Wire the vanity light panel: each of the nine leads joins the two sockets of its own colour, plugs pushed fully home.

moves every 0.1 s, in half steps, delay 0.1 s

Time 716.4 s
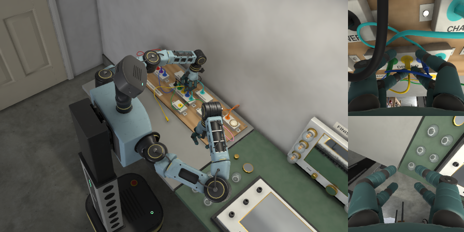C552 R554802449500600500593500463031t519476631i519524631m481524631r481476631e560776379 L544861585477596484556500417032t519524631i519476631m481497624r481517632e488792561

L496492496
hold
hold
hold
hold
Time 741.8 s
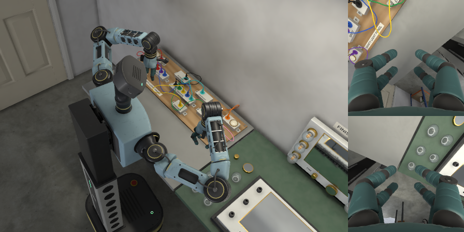C552 R554802449500600500593500463031t519476631i519524631m481524631r481476631e560776379 L490803549500600500488500401030t519523631i519477631m481476631r481523631e427774582

L552520533500484504500t500488496i500518493m500519493r500481493e538496504
L575528545500476506500t500504502i500493503m500494503r500507503
L587534555500472506500
L593536559502470508500t500507503
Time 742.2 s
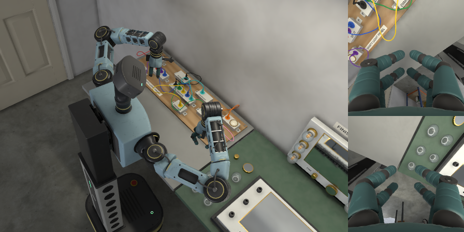C552 R554802449500600500593500463031t519476631i519524631m481524631r481476631e560777379 L500807555496600499498499400010t519515629i519489628m481489628r481511628e436774583

L595538561502470508500
L595538561502470508500
L595540561500470506500
L595542561500470506500e584504483
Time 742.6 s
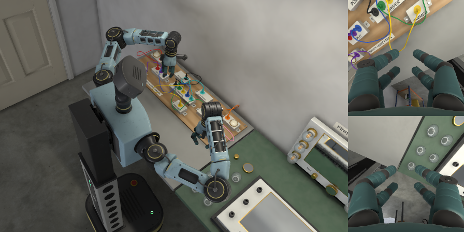C552 R554802449500600500593500463031t519476631i519524631m481524631r481476631e560777379 L514812565491600498514499401023t519520631i519480631m481481631r481519631e446775583

L593544561500470506500e588504477
L591548559500470506500e596504469
L587556557500470506500
L577568551500470506500
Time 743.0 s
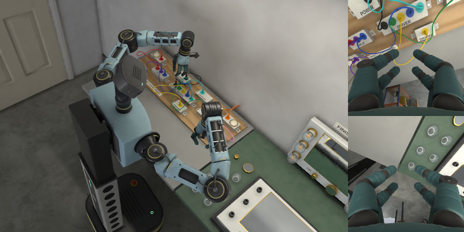C552 R554802449500600500593500463031t519476631i519524631m481524631r481476631e560776379 L530820575486599494531499405024t519520631i519480631m481480631r481520631e462776579

L562584541500472506500
L542598530500478506500
L524604520500486504500
L510598510500492502500
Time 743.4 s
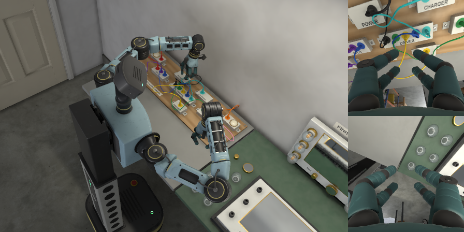C552 R554802449500600500593500463031t519476631i519524631m481524631r481476631e560777379 L542833583483598490546500411024t519520631i519480631m481480631r481520631e476781572

L504586504
L500566502
L498546500
L498526500
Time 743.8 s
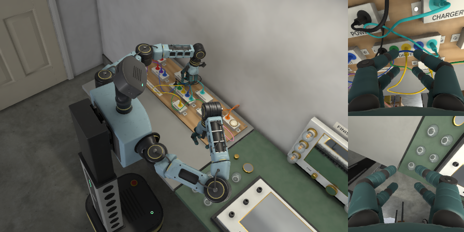C552 R554802449500600500593500463031t519476631i519524631m481524631r481476631e560777379 L544850584482598489550500413024t519520631i519480631m481480631r481520631e480789569

hold
hold
hold
hold
hold
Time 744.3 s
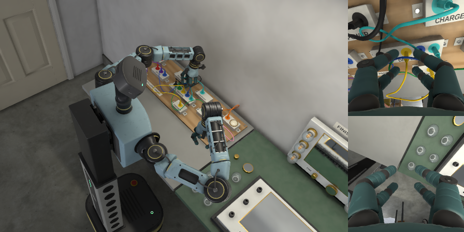C552 R554802449500600500593500463031t519476631i519524631m481524631r481476631e560777379 L544852584482598490549500413024t519520631i519480631m481480631r481520631e480790569

L498500498
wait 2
L498508498
L496518498
L496526498
L498530498
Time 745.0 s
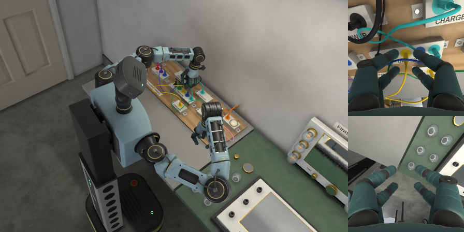C552 R554802449500600500593500463031t519476631i519524631m481524631r481476631e560777379 L544854584482598490549500413024t519520631i519480631m481480631r481520631e480791569

L498526498
L498522498
hold
hold
